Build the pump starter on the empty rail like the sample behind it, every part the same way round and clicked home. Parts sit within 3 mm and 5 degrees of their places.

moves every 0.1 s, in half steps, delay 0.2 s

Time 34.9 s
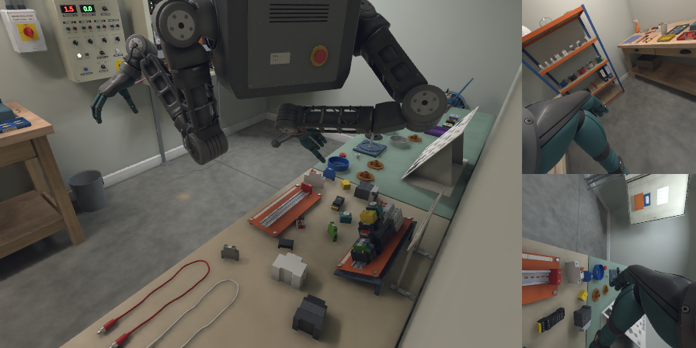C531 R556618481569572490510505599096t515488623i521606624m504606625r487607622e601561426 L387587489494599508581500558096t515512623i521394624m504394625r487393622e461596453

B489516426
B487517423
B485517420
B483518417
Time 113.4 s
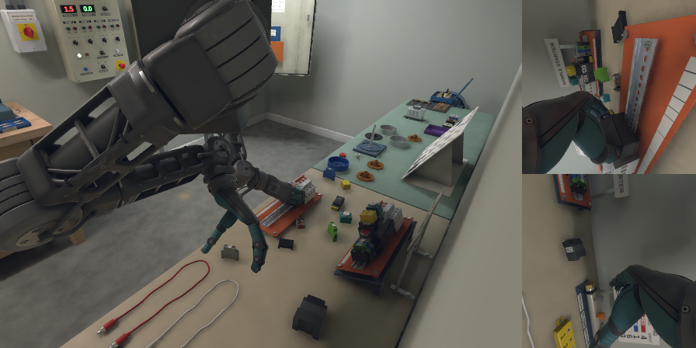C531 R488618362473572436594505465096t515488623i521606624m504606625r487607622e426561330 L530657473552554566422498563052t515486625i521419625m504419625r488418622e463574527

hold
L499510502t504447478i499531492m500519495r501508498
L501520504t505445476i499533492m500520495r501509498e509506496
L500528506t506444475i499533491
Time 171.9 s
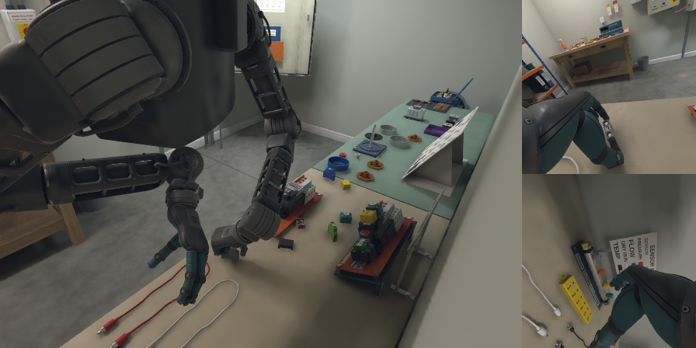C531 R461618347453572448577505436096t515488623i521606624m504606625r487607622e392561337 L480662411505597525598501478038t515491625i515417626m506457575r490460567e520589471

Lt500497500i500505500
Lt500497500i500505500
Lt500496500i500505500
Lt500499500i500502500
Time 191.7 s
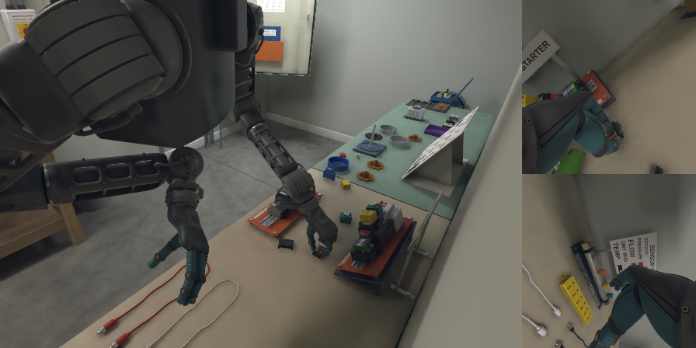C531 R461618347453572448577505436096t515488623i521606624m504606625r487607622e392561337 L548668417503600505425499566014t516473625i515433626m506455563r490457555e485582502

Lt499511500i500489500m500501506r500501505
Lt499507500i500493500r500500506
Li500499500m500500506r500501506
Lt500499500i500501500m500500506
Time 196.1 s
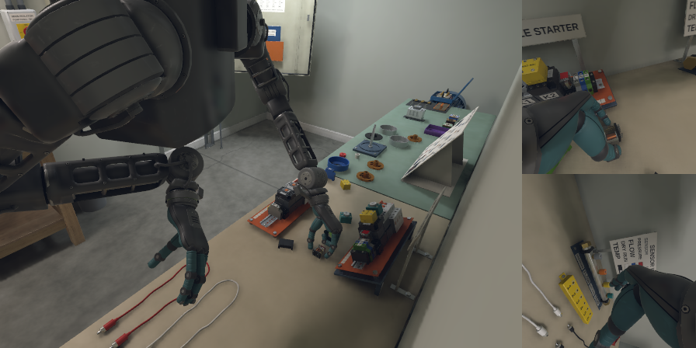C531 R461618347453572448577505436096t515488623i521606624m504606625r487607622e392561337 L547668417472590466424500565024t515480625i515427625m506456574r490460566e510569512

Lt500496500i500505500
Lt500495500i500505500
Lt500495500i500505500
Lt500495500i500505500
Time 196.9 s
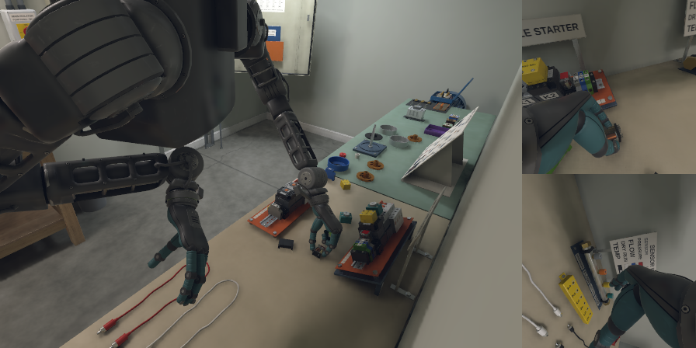C531 R461618347453572448577505436096t515488623i521606624m504606625r487607622e392561337 L547668417472590466424500565013t515474624i515435625m506456574r490460566e510569512

Lm500500497r500500497
L500498500i504524491m500500497r500500497
L500494500m500500497
L500486500502500501500m500500497r500500497
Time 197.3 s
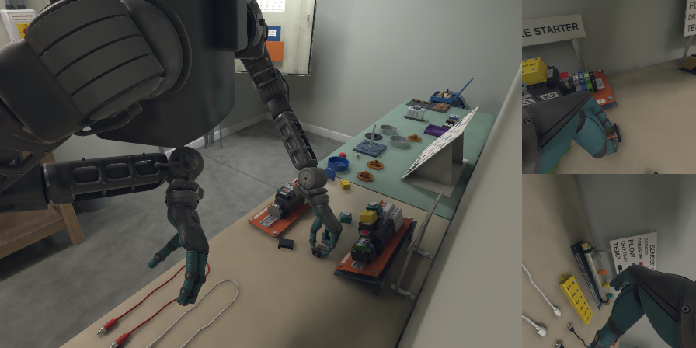C531 R461618347453572448577505436096t515488623i521606624m504606625r487607622e392561337 L547668417472590466424500565011t515472624i516436625m507456570r490460562e510569512

L500474500505500497500
L493466502510502493500t503476492m500500497r500499497
L488462507519502485500
L481464515530500475500m500500497r500499498
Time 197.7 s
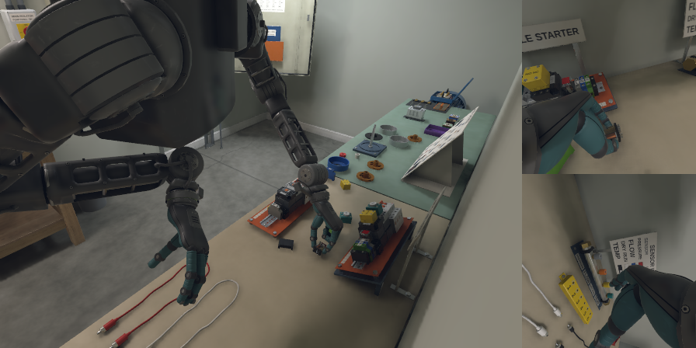C531 R461618347453572448577505436096t515488623i521606624m504606625r487607622e392561337 L547663417473592470424499565011t515472624i516435625m507456567r490459559e505569513

L474468526538500467500
L463470537544500462500
L453468549547500459500m500499498r500499499
L444466559549498460500e388484498
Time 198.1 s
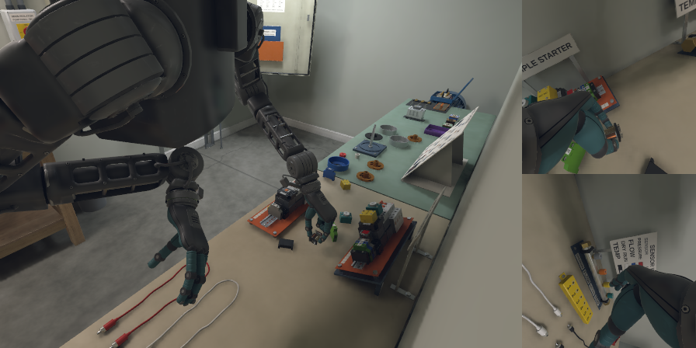C531 R461618347453572448577505436096t515488623i521606624m504606625r487607622e392561337 L543656423494600495424499565011t515472624i516435625m507456564r490458557e486571514

L438466566549498460500
L437466568547500459500
L435468569548500462500
L438474566548500462500e418462488
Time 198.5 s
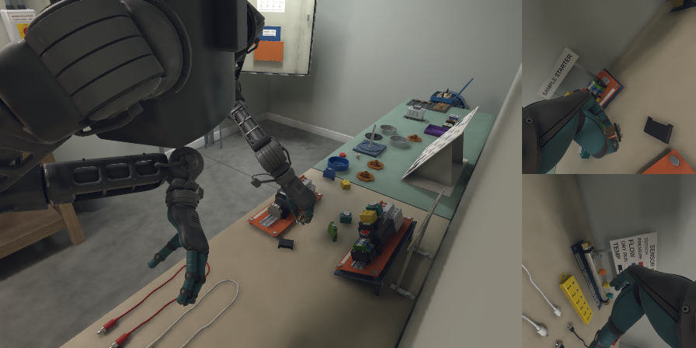C531 R461618347453572448577505436096t515488623i521606624m504606625r487607622e392561337 L532648438523593528423500564011t515472624i516435625m507455562r490457556e463565514

L442480559549500460500e441472488
L449486550548500462500e473490492
L460492539546500463500e487508486
L475502528540500468500
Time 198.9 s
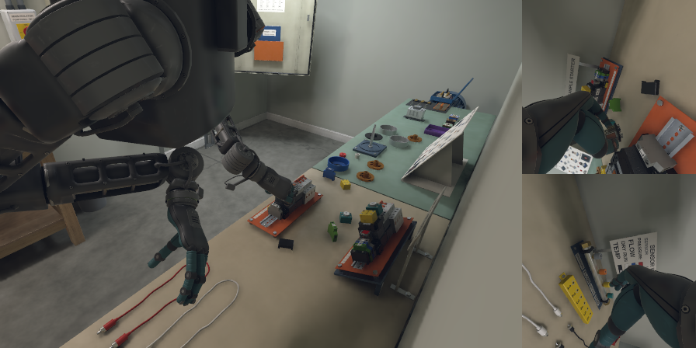C531 R461618347453572448577505436096t515488623i521606624m504606625r487607622e392561337 L520642454548565559423499563011t515472624i516435625m507455562r490457556e451559512

L484514518532500474500
L491522510521500483500
L496524505510500493500
L499522502
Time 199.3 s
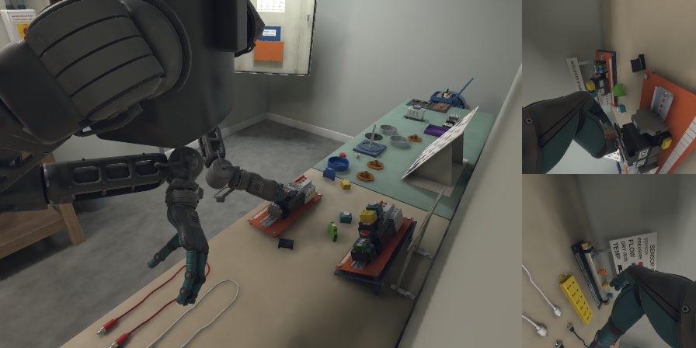C531 R461618347453572448577505436096t515488623i521606624m504606625r487607622e392561337 L517644458557543570423499563011t515472624i516435625m507455562r490457556e448564506

L501518502
L502510501
hold
hold
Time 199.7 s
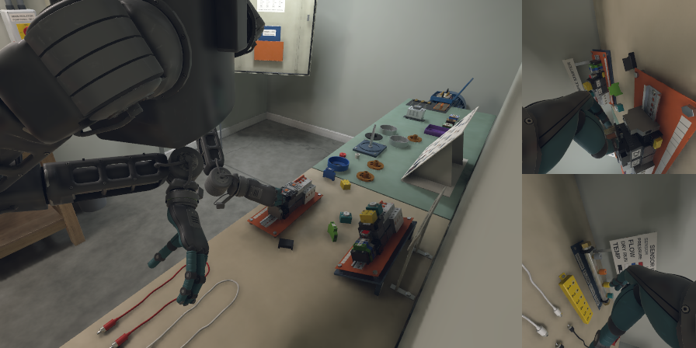C531 R461618347453572448577505436096t515488623i521606624m504606625r487607622e392561337 L517647458557542570422499563011t515472624i516435625m507455562r490457556e449566505

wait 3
L503502503499500498500
L507506504497500495500
L507514504
L504524501499500498500
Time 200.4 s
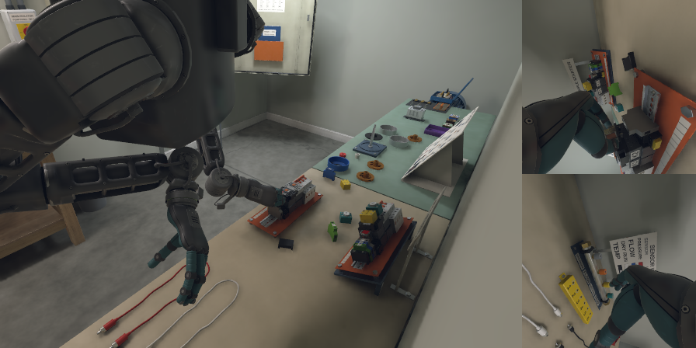C531 R461618347453572448577505436096t515488623i521606624m504606625r487607622e392561337 L518648458558542570423501563011t515472624i516435625m507455562r490457556e449566505

L502526501
L502524501502500499500
L501518502510500494500
L501514502516498488500
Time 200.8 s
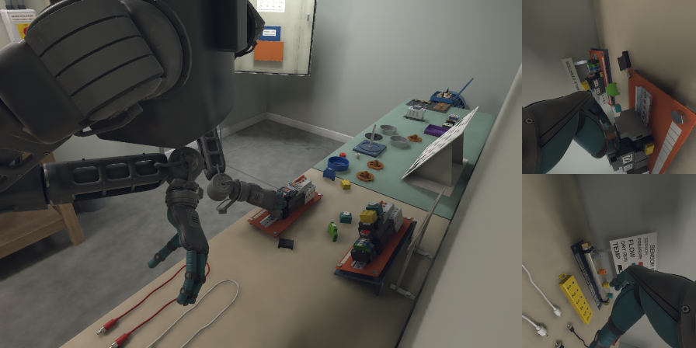C531 R461618347453572448577505436096t515488623i521606624m504606625r487607622e392561337 L519653459558541570423502563011t515472624i516435625m507455562r490457556e450569503

L501510502511498489500
L502508501503500497500
L503504503495500505500t504476492r500499500
L501502502489500509500
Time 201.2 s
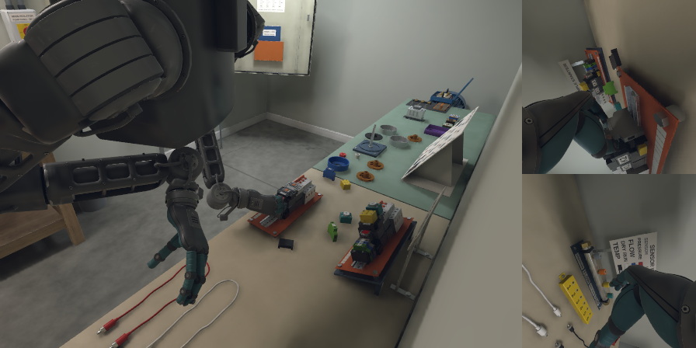C531 R461618347453572448577505436096t515488623i521606624m504606625r487607622e392561337 L519655459560533573422502563011t515472624i516436625m507455562r490457556e450573499

L501500502
hold
hold
hold
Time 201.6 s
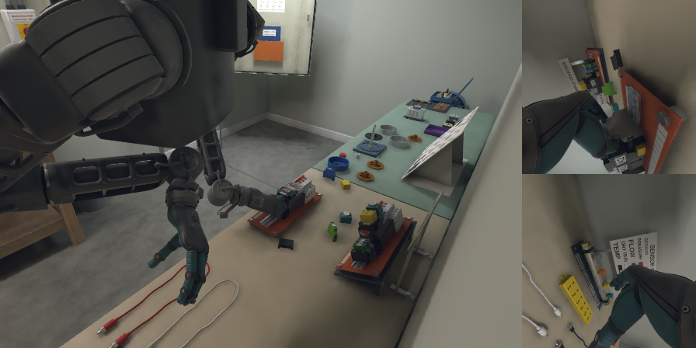C531 R461618347453572448577505436096t515488623i521606624m504606625r487607622e392561337 L519655459559539571422502563012t516472624i516436625m507455562r490456556e451571501

Lt503481495i503519494
Lt501494499i501506499
Lt500501500i500499500
Lt500503500i500497500
Lt500505500i500495500
Lt500507500i500493500m500501505r500502504
Lt500505500i499494500m500502507r500503506
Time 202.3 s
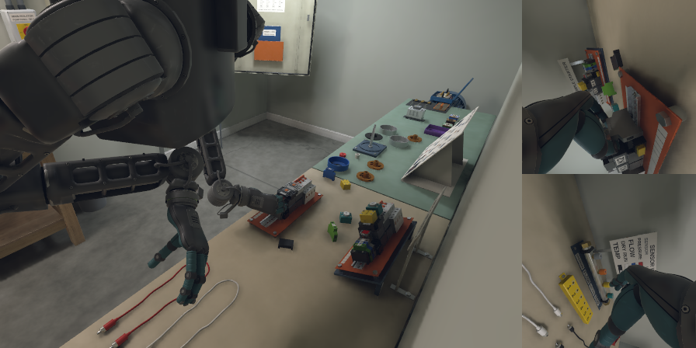C531 R461618347453572448577505436096t515488623i521606624m504606625r487607622e392561337 L519655460559538571422502563017t516475624i516432625m507455562r490456556e451571501

Lt499504500i499497500m500502508r500503507
L500500500498500501500t499501500m499500506r500501505
L500500500495500505500m499499505r500500504
L501498502489500511500
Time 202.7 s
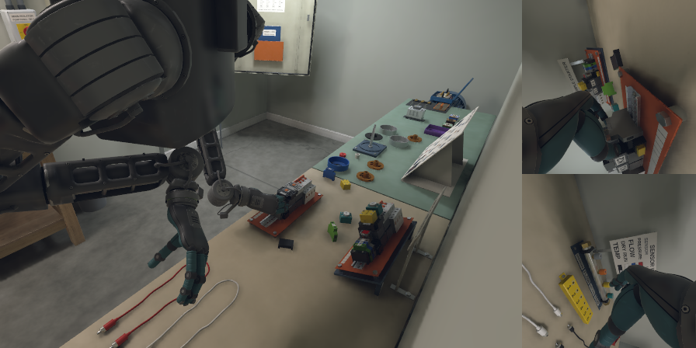C531 R461618347453572448577505436096t515488623i521606624m504606625r487607622e392561337 L519655459558540571422502563024t515480624i515426626m506457572r490460564e451571501

L501494504475500522500t500499500m500500502
L503490505460502532500
L504488507451502540500
L507488506448500544500
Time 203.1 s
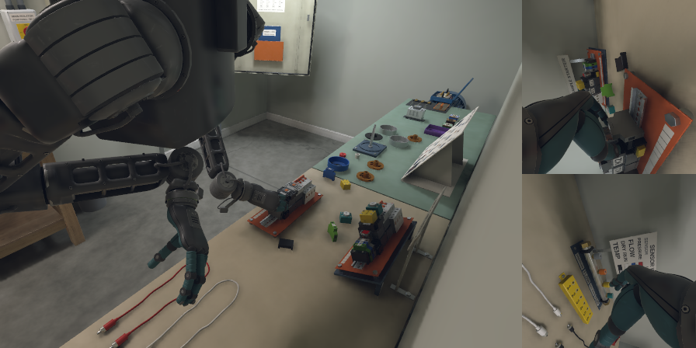C531 R461618347453572448577505436096t515488623i521606624m504606625r487607622e392561337 L519655460551559562422501563023t515480624i515426626m506457574r490460566e452565508

L509490507446500543500e583430583
L507492504449502540500e622430582
L507492506462502533500e618438562
L503496505475500522500e576458534
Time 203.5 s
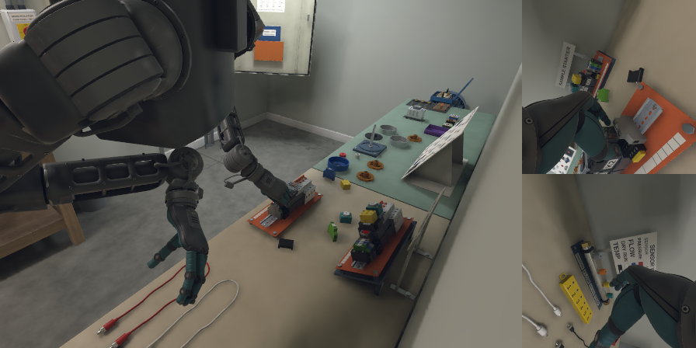C531 R461618347453572449577505436096t515488623i521606624m504606625r487607622e392561337 L520654460528590534422501563023t515479624i515426626m506457574r490460566e469550525

L499500502489498511500
L500500500
hold
L500500500500500500500
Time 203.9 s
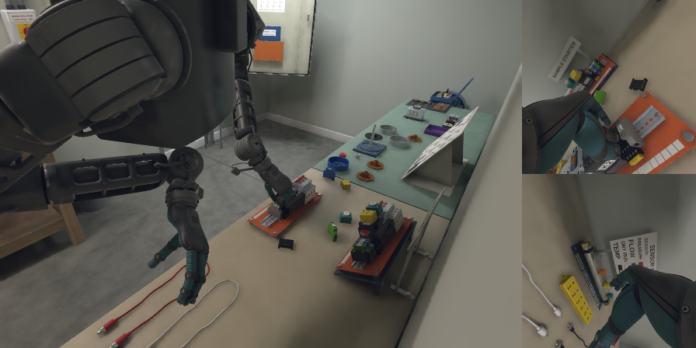C531 R461618347453572448577505436096t515488623i521606624m504606625r487607622e392561337 L520654460518596523422500562023t515479624i515426626m506457574r490460566e479545530

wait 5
L501502502
hold
hold
hold
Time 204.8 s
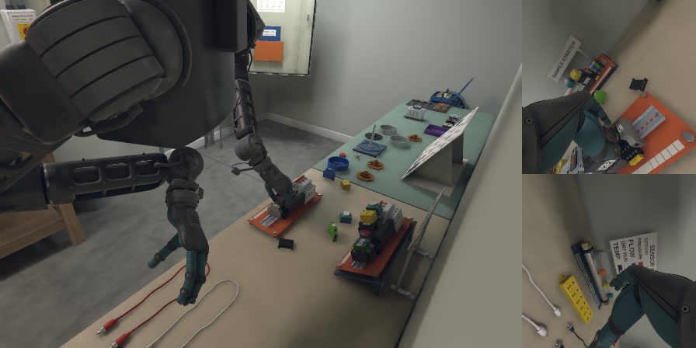C531 R461618347453572448577505436096t515488623i521606624m504606625r487607622e392561337 L520654460518596523422500562023t515479624i515426626m506457574r490460566e479545530

Lt500496500i500506500
hold
Lt500496500i500506500
Lt500496500i500506500
Lt500496500i500506500
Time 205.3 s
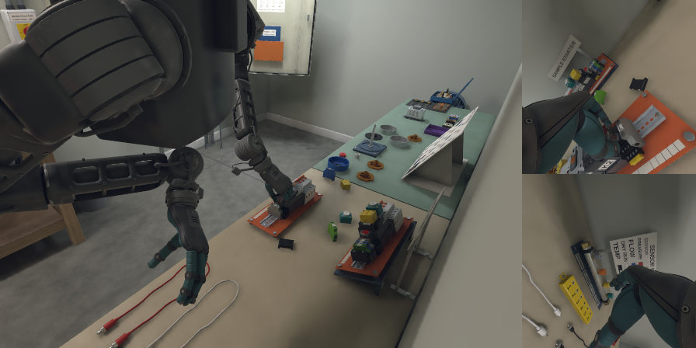C531 R461618347453572448577505436096t515488623i521606624m504606625r487607622e392561337 L520654460518596523422500562016t515476624i515432626m506457574r490460566e479545530

Lt500496500i500506500
Lt500494499i501508498
Lt502482495i503519493m500500497r500500498
Lt503470488i505530486r500500497
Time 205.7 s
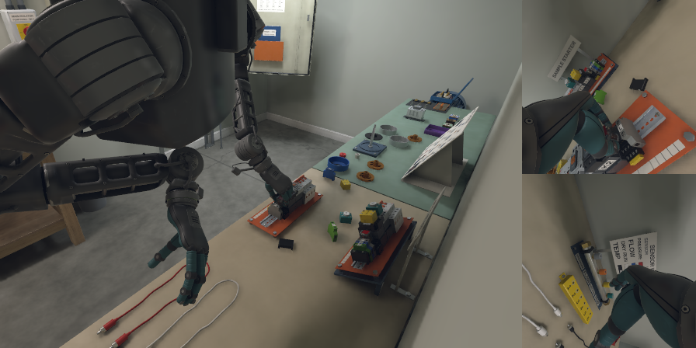C531 R461618347453572448577505436096t515488623i521606624m504606625r487607622e392561337 L520654460518596523422500562013t515474625i515435626m506457574r490460566e479545530

Lt504467486i506531485m500500497
Lt503466486i505532485m500500497r500500497
L497498497m500500497r500500497
L495496495m500500497
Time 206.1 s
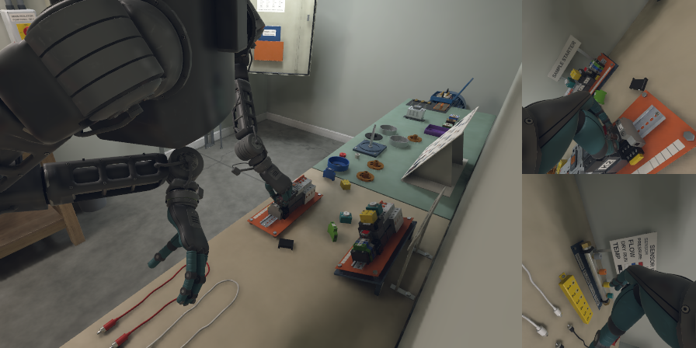C531 R461618347453572448577505436096t515488623i521606624m504606625r487607622e392561337 L520654460518596523422500562011t515473624i516437625m506456570r490459562e479545530

Lt505466487m500500497r500499497
L496500499
L496500501m500500497r500499497
L495500503e512496503
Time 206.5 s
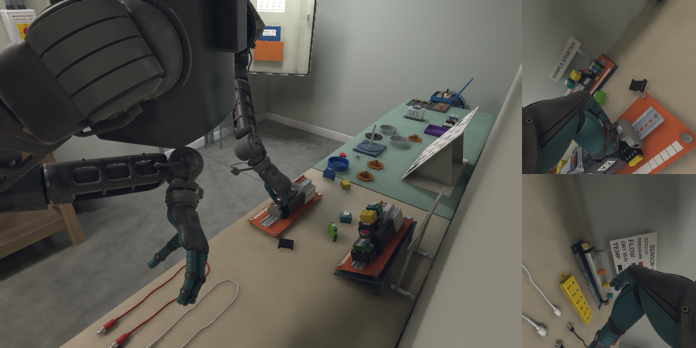C531 R461618347453572448577505436096t515488623i521606624m504606625r487607622e392561337 L519653459518596523422500562011t515473624i516437625m506456567r490459559e478545529

L497500503m500500497r500499498e520496503
L496502505e518496503
L498504501
L498508499m500499499r500499499
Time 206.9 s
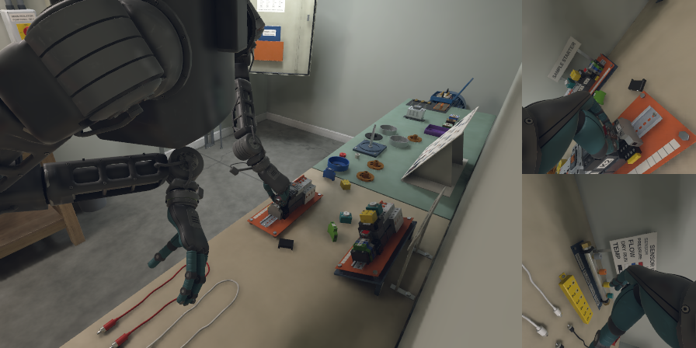C531 R461618347453572448577505436096t515488623i521606624m504606625r487607622e392561337 L518653460518596523422500562011t515472624i516436625m506456564r490458556e481544530

hold
hold
hold
L498514501500498500500t506458479i508541477
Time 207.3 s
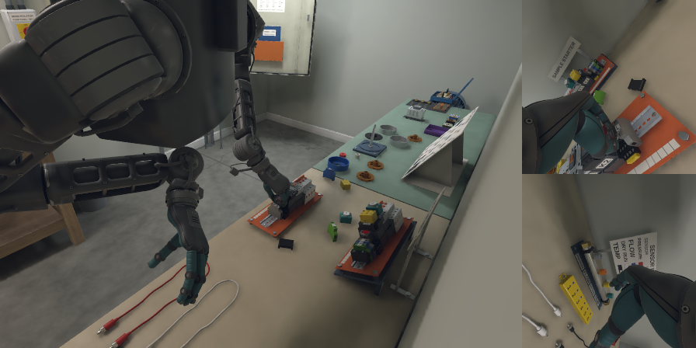C531 R461618347453572448577505436096t515488623i521606624m504606625r487607622e392561337 L518654460519596523422500562011t515472624i516436626m506455563r490457555e481545530

L497524503500496500500t506456477i508542475
L495528503499496502500t507456477i509542475
L495532503t507457478i509543475
hold
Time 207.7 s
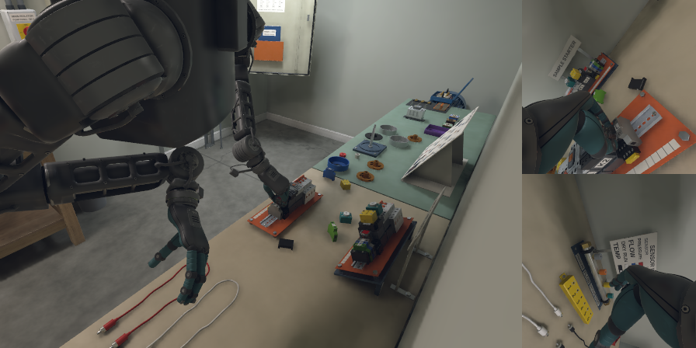C531 R461618348453572449577505436096t515488623i521606624m504606625r487607622e392561337 L518655460519595523421501561010t513471623i515436625m506455563r490457555e479546529

hold
hold
L500518500
L500508500
L500502500
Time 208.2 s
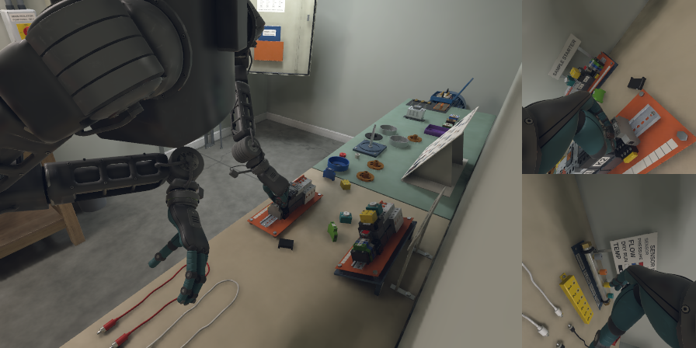C531 R461618348453572449577505436096t515488623i521606624m504606625r487607622e392561337 L518655460518595523420501560010t511470623i515435625m506455563r490457555e479546529

L501496498
L501494498
hold
hold
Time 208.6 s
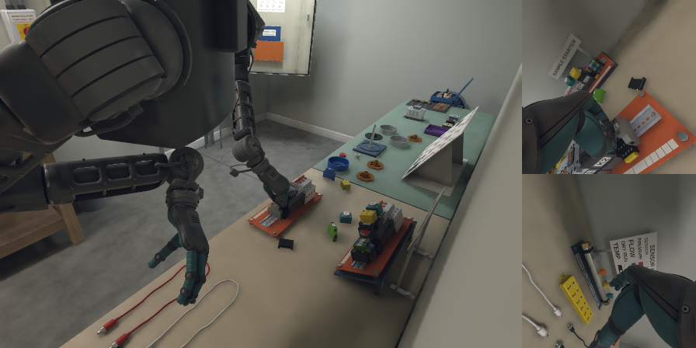C531 R461618347453572448577505436096t515488623i521606624m504606625r487607622e392561337 L518655460518596523420500560010t512470623i515434625m506455563r490457555e480545530

hold
hold
L500498500
L500496500
hold
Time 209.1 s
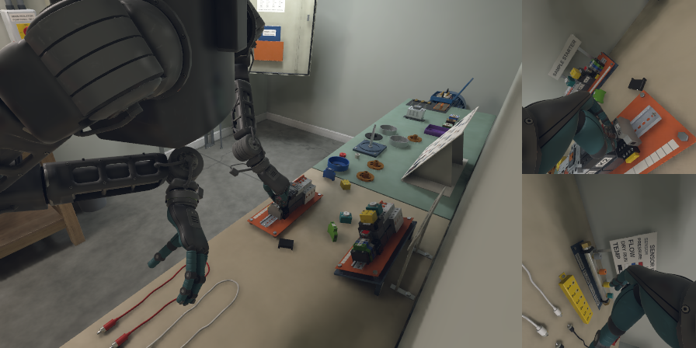C531 R461618347453572448577505436096t515488623i521606624m504606625r487607622e392561337 L518654460518596523420500561010t512470623i516434625m506455563r490457555e480545530

hold
L500500500
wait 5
L500504500
L501506498
L500506500
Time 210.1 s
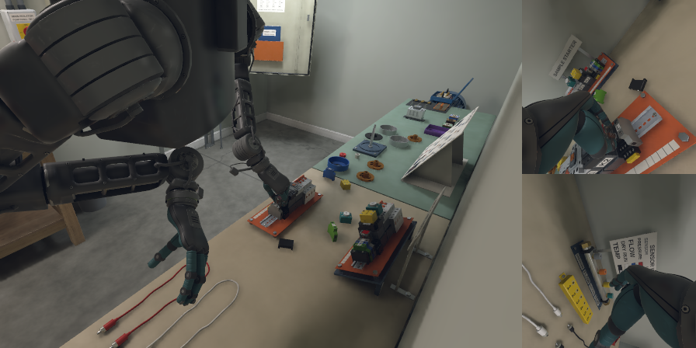C531 R461618347453572448577505436096t515488623i521606624m504606625r487607622e392561337 L518654460518596523420500561010t512470623i516434625m506455563r490457555e480545530

L500504500
L500504500
hold
L500506500
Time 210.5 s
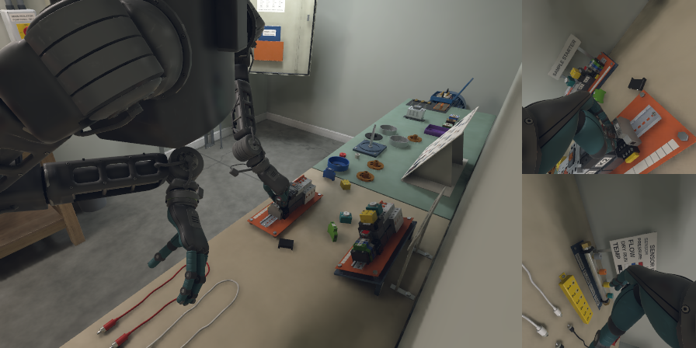C531 R461618347453572448577505436096t515488623i521606624m504606625r487607622e392561337 L518655460518596523420500561010t512470623i516434625m506455563r490457555e480545529

hold
L501506498
hold
hold
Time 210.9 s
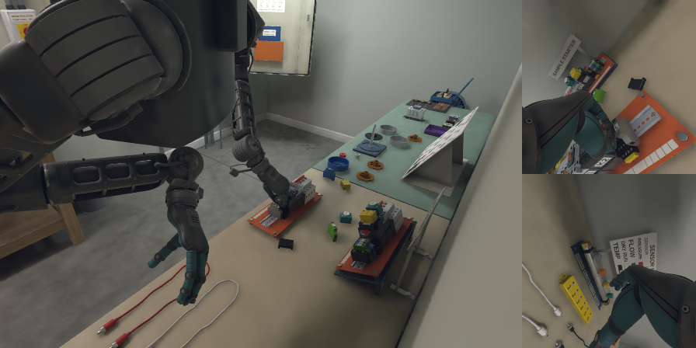C531 R461618347453572448577505436096t515488623i521606624m504606625r487607622e392561337 L518655460518596523420500560010t512470623i515434625m506455563r490457555e480546529

hold
L500504500
L502500501
hold
L502502499
L502502501
